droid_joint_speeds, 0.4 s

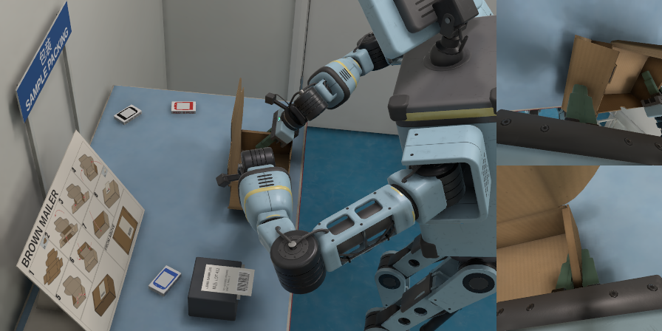R joints 68 37 -76 111 21 -71 65, 512 -126 29, 61 11 -79, 19 -98 1, 10. L joints 89 49 -83 114 79 -65 73, 444 141 98, 9 -39 -92, 17 -90 40, 0. Torso joints 458. Base. Camera 122 1396 1435, 20 -70 -69, -95 -30 3

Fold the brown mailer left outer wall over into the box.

[0.00, 0.00, 0.00, 0.00, 0.00, 0.00, 0.00, 0.92, 0.04, -0.25, 0.00, -0.09, -0.06, -0.10, 0.17, 1.00, 0.000, 0.000, 0.000, 0.000]
